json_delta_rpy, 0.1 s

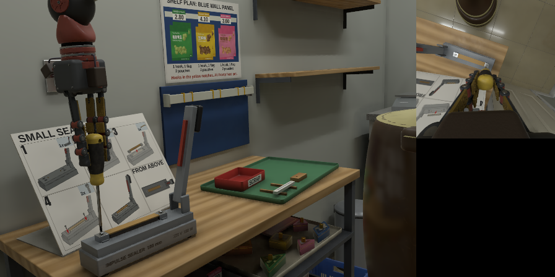R 455 534 237, 0 -2 -100, -66 75 -2, 30. Camera -318 636 380, 90 -41 -17, -42 -90 -5

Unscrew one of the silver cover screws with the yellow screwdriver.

{"arm": {"grip": 0.16}}
